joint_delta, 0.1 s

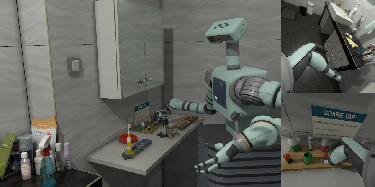R joints -8 35 38 80 73 -55 34, 357 -637 812, 48 33 -81, 58 -82 0, 12, tips 13 22 104, 13 56 105, 5 37 63. L joints -58 56 48 132 97 -38 96, 294 456 1034, 64 -68 -37, -52 -73 45, 81, tips 13 10 103, 18 -89 104, 3 -89 105. Torso joints 276. Base. Camera 510 1225 1401, -3 -98 -19, -100 3 -3

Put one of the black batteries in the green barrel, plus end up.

R500500500501499500501497t500504500i500498500m500500500 B500500500
